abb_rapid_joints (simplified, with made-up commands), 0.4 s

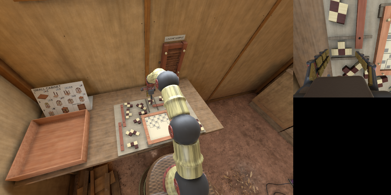R joints -1 47 23 64 0 46 87, 751 17 63, 0 0 -100, -100 -8 0, 95. Torso joints 299. Base. Camera 57 178 965, 62 -11 -78, -18 -98 0
MoveAbsJ [-1.2,46.8,22.6,64.4,0.1,45.7,86.7], v10, fine, tool0;
g_MoveTo 94.9;
Set_torso [299.0];
Set_base [0.0,0.0,0.0];

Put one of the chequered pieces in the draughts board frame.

MoveAbsJ [-1.2,47.4,22.6,64.0,0.1,45.6,86.7], v10, fine, tool0;
